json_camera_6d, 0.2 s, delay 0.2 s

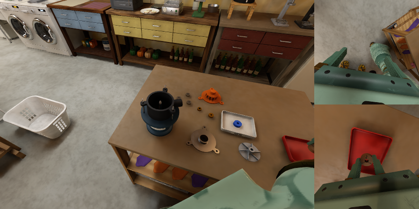R 632 172 540, -1 65 76, 19 74 -64, 32. L -508 76 221, 0 67 74, 92 -29 26, 110. Base. Head -23 48. Camera 573, 0 -67 -74
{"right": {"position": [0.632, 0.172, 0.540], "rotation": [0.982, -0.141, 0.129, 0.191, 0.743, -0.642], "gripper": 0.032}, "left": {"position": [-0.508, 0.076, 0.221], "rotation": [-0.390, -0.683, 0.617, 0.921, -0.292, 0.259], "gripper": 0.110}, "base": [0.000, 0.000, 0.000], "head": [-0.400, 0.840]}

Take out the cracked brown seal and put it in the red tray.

{"right": {"position": [0.647, 0.187, 0.568], "rotation": [0.982, -0.145, 0.122, 0.190, 0.747, -0.637], "gripper": 0.024}, "left": {"position": [-0.508, 0.075, 0.221], "rotation": [-0.390, -0.683, 0.617, 0.921, -0.292, 0.259], "gripper": 0.110}, "base": [0.000, 0.000, 0.000], "head": [-0.400, 0.840]}
